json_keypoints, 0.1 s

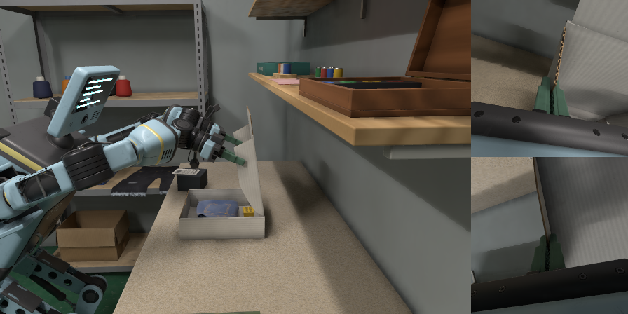R 764 -124 262, 90 -11 -42, 13 99 2, 3. L 764 108 265, 89 9 -44, 11 -99 1, 3. Base. Camera 737 -1146 561, 1 96 -27, 100 -1 -1
{"right": {"points": [656.0, -111.1, 311.5, 762.8, -135.6, 261.3, 765.8, -112.8, 261.7]}, "left": {"points": [657.0, 97.0, 317.8, 765.2, 96.7, 264.7, 762.6, 119.6, 264.3]}, "base": [0.0, 0.0, 0.000]}

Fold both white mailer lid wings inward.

{"right": {"points": [633.0, -110.6, 297.4, 741.6, -134.8, 250.8, 744.6, -109.8, 251.5]}, "left": {"points": [635.9, 97.6, 304.9, 745.1, 94.7, 253.7, 742.5, 119.9, 253.0]}}
